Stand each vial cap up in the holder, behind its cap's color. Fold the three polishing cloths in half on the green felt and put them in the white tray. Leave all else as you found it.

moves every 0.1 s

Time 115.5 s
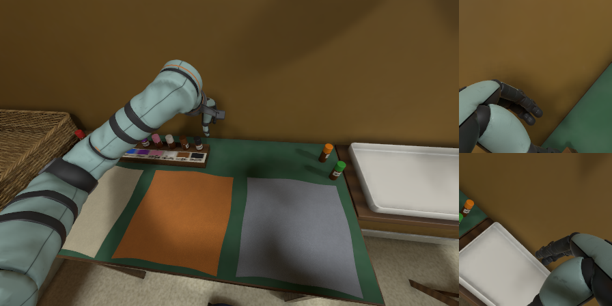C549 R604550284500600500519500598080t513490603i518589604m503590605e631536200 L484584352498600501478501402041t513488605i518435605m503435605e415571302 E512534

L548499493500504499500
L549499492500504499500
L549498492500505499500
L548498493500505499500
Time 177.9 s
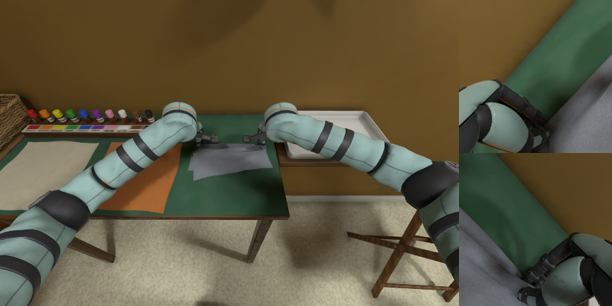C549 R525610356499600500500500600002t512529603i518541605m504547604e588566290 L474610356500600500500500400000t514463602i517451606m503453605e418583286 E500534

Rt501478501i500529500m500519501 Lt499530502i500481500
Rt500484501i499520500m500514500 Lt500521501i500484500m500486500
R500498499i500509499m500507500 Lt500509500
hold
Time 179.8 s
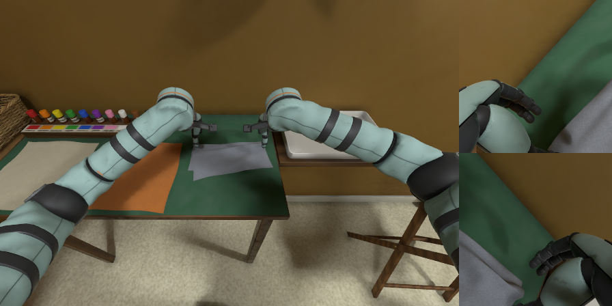C549 R525601356500600500500500600048t513508605i518569605m504569606e588562292 L474601356501600500500500400049t513492605i518430606m503431606e418580287 E500534

L501504503t500508500i500492500m500491500
L501506503500500501500t500513500i500487500m500486500
L501507503
L501507502
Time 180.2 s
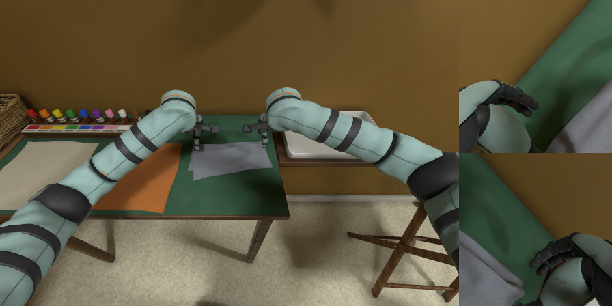C549 R525601356500600500500500600048t513508605i518569605m504569606e588562292 L474604358500600500500500400072t513503605i518418606m503418606e420580288 E500534

L501507502m500498499
L501507501
L500507500
L500506499
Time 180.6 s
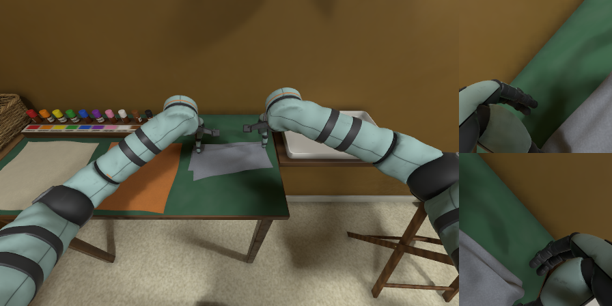C549 R525601356500600500500500600048t513508605i518569605m504569606e588562292 L475608359500600500500500400076t513505605i518416606m503416605e420581287 E500534

L500504499
hold
hold
hold
L500500499
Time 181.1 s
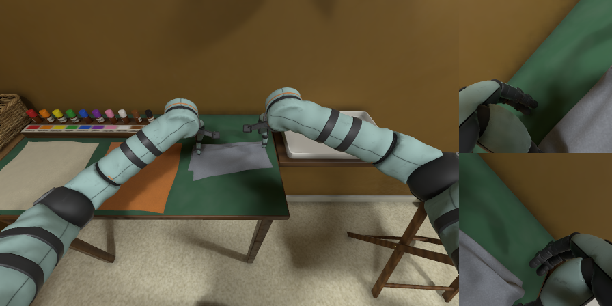C549 R525601356500600500500500600048t513508605i518569605m504569606e588562292 L475609359500600500500500400076t513505605i518416606m503416605e420582287 E500534

L500502498
L500502498
L500501499
L500500499
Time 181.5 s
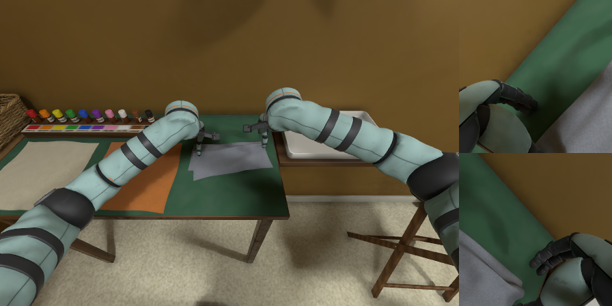C549 R525601356500600500500500600048t513508605i518569605m504569606e588562292 L475611359500600500500500400076t513505605i518416606m503416605e420583286 E500534

L500500498
hold
L500499499
hold
L500499499t500501500
hold
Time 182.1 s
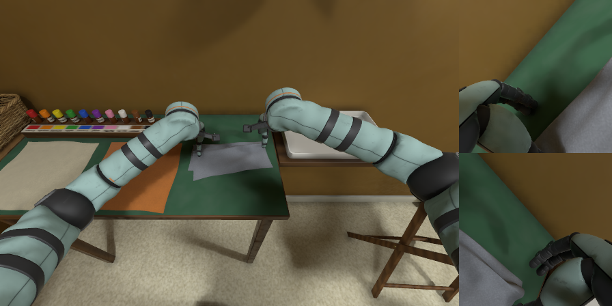C549 R525601356500600500500500600048t513508605i518569605m504569606e588562292 L475611359500600500500500400076t512505605i518416606m503416605e420583286 E500534

hold
Lt500497500i500504500m500505501
Lm500505501
Lt500497500m500505500
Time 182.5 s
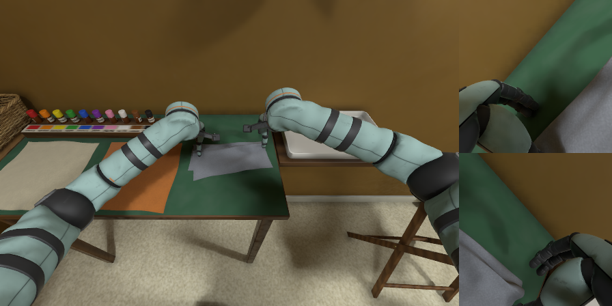C549 R525601356500600500500500600048t513508605i518569605m504569606e588562292 L475611359500600500500500400071t512504605i518420606m503420606e420583286 E500534

Lt500496500i500503500m500504500
Lt500496500i500503500m500504500
Lt500496500i500503500m500505500
Lt500495500i500503500
Lt500495500i500503500m500505500
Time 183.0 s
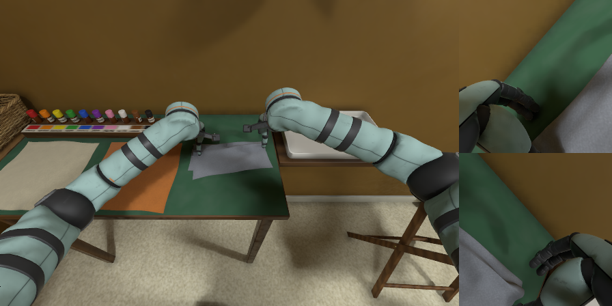C549 R525601356500600500500500600048t513508605i518569605m504569606e588562292 L475611359500600500500500400062t512500604i517424606m503426605e420583286 E500534

Lt500495500i500503500m500505500
Lt500495500i500503500m500505500
Lt500495500i500503500m500505500
Lt500495500i500504500m500505500
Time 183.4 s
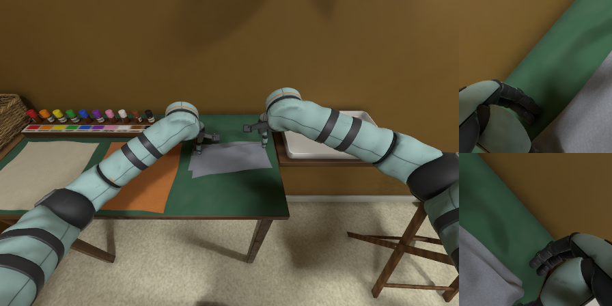C549 R525601356500600500500500600048t513508605i518569605m504569606e588562292 L475611359500600500500500400054t512496604i517428606m503431606e420583286 E500534

Lt500495500m500505500
Lt500495500i500504500m500506500
Lt501495500i500504500m500506500
Lt501494500i500504500m500506500
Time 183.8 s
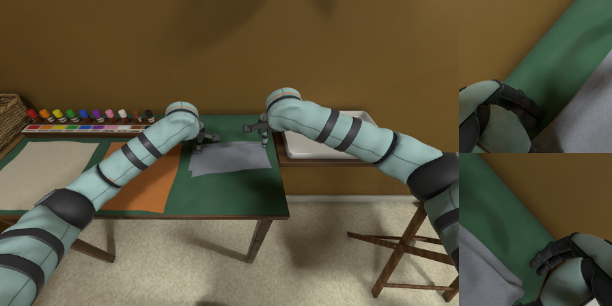C549 R525601356500600500500500600048t513508605i518569605m504569606e588562292 L475611359500600500500500400045t512493604i517433606m504438606e420583286 E500534

Li500505500m500506500
Lt500494500i500505500m500506500
Lt500494500i500506500m500506500
Li500506500m500506500
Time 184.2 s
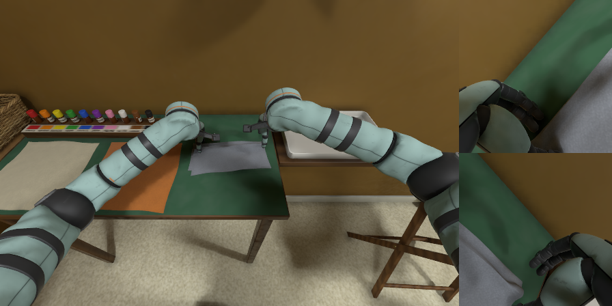C549 R525601356500600500500500600048t513508605i518569605m504569606e588562292 L475611359500600500500500400034t512489604i517439606m504445606e420583286 E500534

Lt500494500i500506500m500506500
Li500506500m500506500
Lt500494500i500507500m500506500
Lt500494500i500507500m500506500
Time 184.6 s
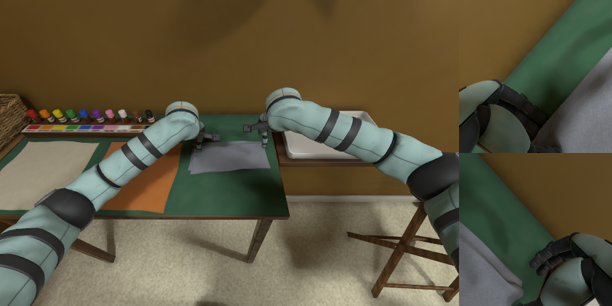C549 R525601356500600500500500600048t513508605i518569605m504569606e588562292 L475611359500600500500500400024t512486605i517446606m504452606e420583287 E500534

Lt500494500i500507500m500506500
L500500499t501493500i500507500m500506500
Lt501492499i500507499m500507499
Lt501492500i500507499m500506499
